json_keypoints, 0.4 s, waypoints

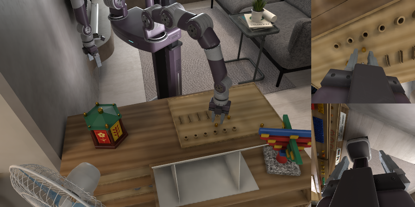R 329 -117 170, 0 0 -100, 0 -100 0, 94. L 83 666 56, 7 3 -100, 48 -88 1, 32. Base. Camera 769 1152 996, -40 -60 -70, -77 63 -10
{"right": {"points": [328.3, -116.2, 290.3, 328.5, -59.8, 170.0, 328.6, -173.8, 170.6]}, "left": {"points": [74.1, 663.2, 175.4, 95.0, 643.5, 56.1, 70.3, 689.1, 55.5]}, "base": [0.0, 0.0, 0.000]}

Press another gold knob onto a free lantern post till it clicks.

{"right": {"points": [329.0, -116.5, 289.8, 329.1, -60.2, 169.5, 329.2, -174.2, 170.2]}, "left": {"points": [74.0, 663.0, 168.4, 94.2, 644.1, 48.8, 69.8, 689.9, 48.6]}}
